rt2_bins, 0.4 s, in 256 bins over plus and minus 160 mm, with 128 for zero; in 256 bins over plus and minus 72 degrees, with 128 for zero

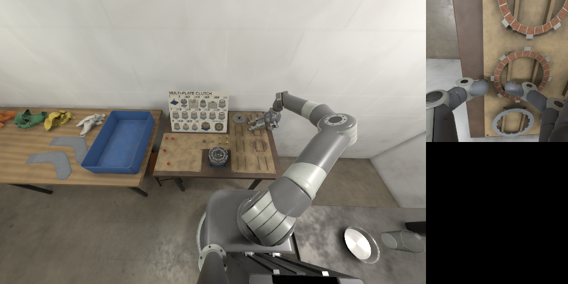R 688 -214 34, 0 7 -100, 0 100 7, 24, tips 0 -25 158, 30 125 157, 0 23 160, -30 125 157. Camera 10 158 875, 55 1 -84, 3 -100 0

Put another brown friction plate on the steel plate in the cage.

0 128 128 112 128 128 129 214 128 128 128 128 128 128 128 128 128 128 128 128
